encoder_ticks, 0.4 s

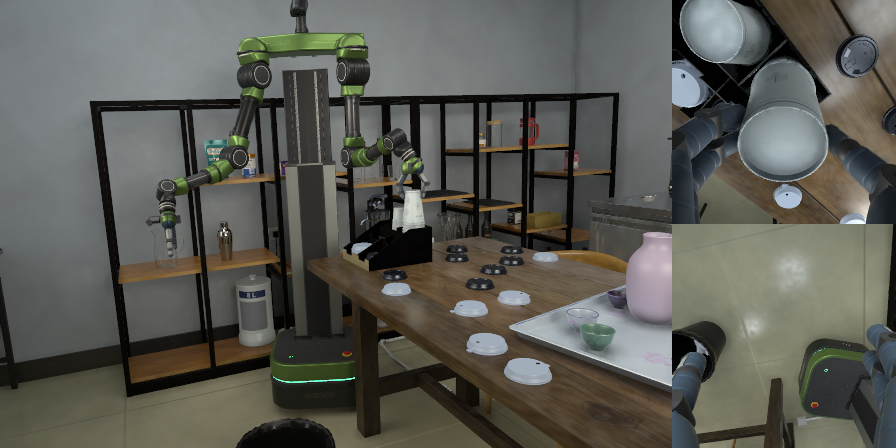R joints 47 16 61 40 -62 103, 464 -544 874, 0 0 -100, -97 -26 0, 126, tips 0 -74 145, 12 73 147, -12 73 147. L joints 27 -9 118 -24 -76 -143, 392 425 1034, 0 0 -100, 43 90 0, 58, tips 0 38 145, 12 -38 146, -12 -37 146. Torso joints 819. Base. Camera 2404 94 1276, -99 1 -17, 2 100 -5
2586,2228,2746,2501,1338,3224,126,0,-74,145,12,73,147,-12,73,147,2352,1942,3387,1774,1183,422,58,0,38,145,12,-38,146,-12,-37,146,819,0,0,2048

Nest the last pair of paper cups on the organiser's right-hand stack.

2586,2228,2746,2501,1338,3225,126,0,-75,145,12,74,146,-12,73,147,2353,1942,3387,1777,1186,417,64,0,42,145,12,-41,147,-12,-40,146,819,0,0,2048
